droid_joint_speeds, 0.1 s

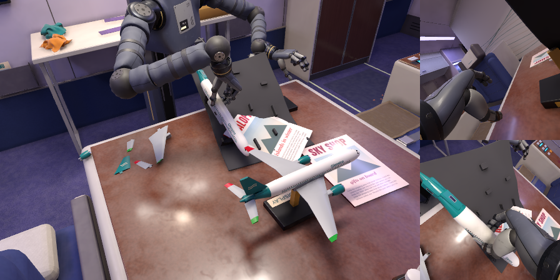R joints 55 59 -42 101 93 -101 -29, 451 -315 882, -29 -26 -92, 32 88 -35, 31, tips 14 23 124, 24 70 126, 6 68 125, -10 43 55, -22 42 50. L joints 46 47 -77 114 -30 -55 92, 590 124 815, 70 -13 -71, -69 13 -71, 74, tips 15 -2 124, 24 -92 126, 6 -91 125, -10 -40 66, -21 -39 59. Torso joints 588. Base. Camera 922 -1096 1444, -43 65 -62, 86 51 -7

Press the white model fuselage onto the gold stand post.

[-0.16, 0.32, 0.12, 0.11, 0.16, 0.04, -0.16, 0.83, 0.000, 0.000, 0.000, 0.000, 0.000, 0.000, 0.000, 0.000, 0.000, 0.000, 0.000, 0.000, 0.000, 0.000, 0.000, 0.00, 0.00, 0.00, 0.00, 0.00, 0.00, 0.00, 0.22, 0.000, 0.000, 0.000, 0.000, 0.000, 0.000, 0.000, 0.000, 0.000, 0.000, 0.000, 0.000, 0.000, 0.000, 0.000, 0.000, 0.000, 0.000, 0.00]
